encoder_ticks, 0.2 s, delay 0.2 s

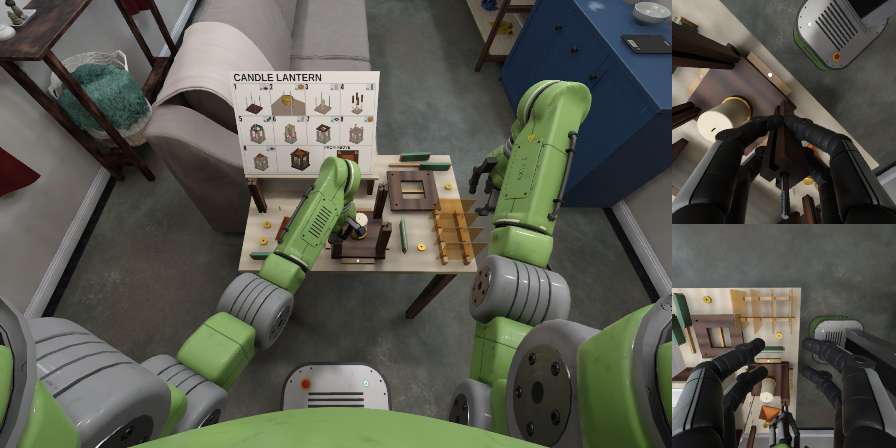R joints 20 -10 90 33 119 149 -82, 495 -347 1106, 0 0 -100, -100 -1 0, 40, tips 19 -28 147, 18 28 147, -18 28 147, -18 -28 147. L joints -26 0 53 44 140 118 118, 496 -7 933, 0 0 -100, -67 75 0, 0, tips 19 7 146, 18 -8 146, -18 -6 146, -18 8 146. Torso joints 845. Base. Camera 101 -1 1675, 50 0 -87, 0 -100 0
2273,1938,3070,2423,3401,3744,1120,40,19,-28,147,18,28,147,-18,28,147,-18,-28,147,1748,2047,2647,2543,3639,3395,3391,0,19,7,146,18,-8,146,-18,-6,146,-18,8,146,845,0,0,2048

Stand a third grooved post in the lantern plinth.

2273,1939,3069,2422,3401,3744,1120,40,19,-28,147,18,28,147,-18,28,147,-18,-28,147,1748,2046,2647,2544,3640,3394,3391,5,19,11,146,18,-11,146,-18,-10,146,-18,11,146,845,0,0,2048
